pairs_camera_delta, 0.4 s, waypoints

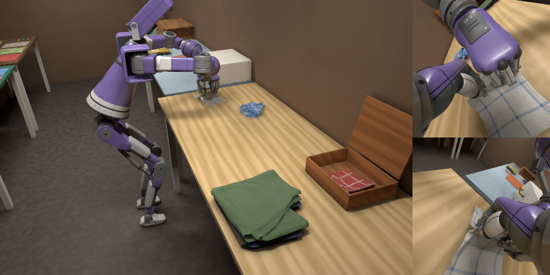R -27 -286 2085, 6 87 49, -49 -40 77, 0, tips 14 38 125, 22 50 125, 5 51 125, -13 49 122. L 42 -309 2118, 6 87 49, -49 -40 78, 0, tips 16 -40 126, 22 -54 126, 4 -50 126, -12 -47 121. Base. Camera 820, -5 -87 -49

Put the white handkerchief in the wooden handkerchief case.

R: position x=+18 y=-119 z=-62 rotation rx=+0.4 ry=+5.9 rz=+3.1 thumb thumb_x=+5 thumb_y=+34 thumb_z=-17 index index_x=-4 index_y=-19 index_z=-9 middle middle_x=+0 middle_y=-10 middle_z=-5 ring ring_x=+0 ring_y=-1 ring_z=+0 | L: position x=+22 y=-116 z=-67 rotation rx=+0.7 ry=+5.6 rz=+3.5 grip=+1 thumb thumb_x=+4 thumb_y=-37 thumb_z=-18 index index_x=-3 index_y=+21 index_z=-10 middle middle_x=+1 middle_y=+12 middle_z=-7 ring ring_x=+0 ring_y=+0 ring_z=+0 | base forward=+0 left=+0 turn_left=+0.0
